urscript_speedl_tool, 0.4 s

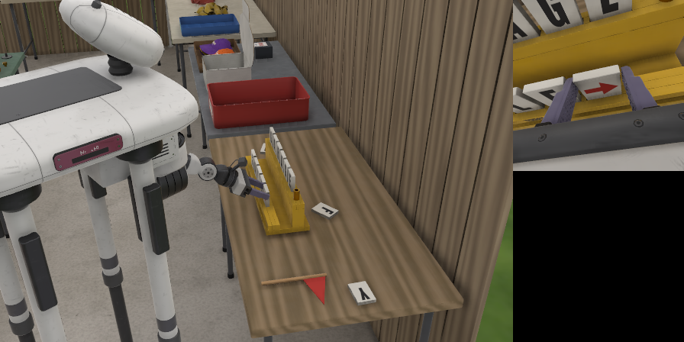R 7 1027 1612, 85 51 16, 18 2 -98, 58. Base. Camera 1120, -1 51 86, 100 2 0

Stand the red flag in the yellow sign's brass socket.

speedl(in_tool([0.000, -0.001, -0.012, 0.00, 0.00, 0.00]), a=5)
rq_move(121)
set_base([0.000, 0.000, 0.000])
